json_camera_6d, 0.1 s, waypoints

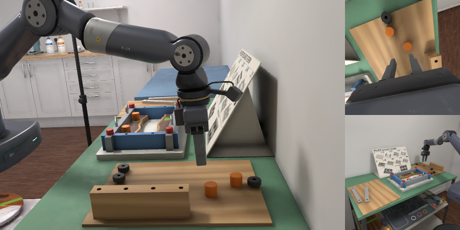R 63 88 690, 13 95 28, -9 29 -95, 37. Base. Camera 379, -7 -96 -28
{"arm": {"position": [0.063, 0.088, 0.690], "rotation": [0.988, -0.097, -0.121, -0.088, 0.291, -0.953], "gripper": 0.037}, "base": [0.000, 0.000, 0.000]}

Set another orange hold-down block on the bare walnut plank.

{"arm": {"position": [0.080, 0.112, 0.673], "rotation": [0.987, -0.103, -0.124, -0.089, 0.288, -0.954], "gripper": 0.037}, "base": [0.000, -0.001, 0.000]}
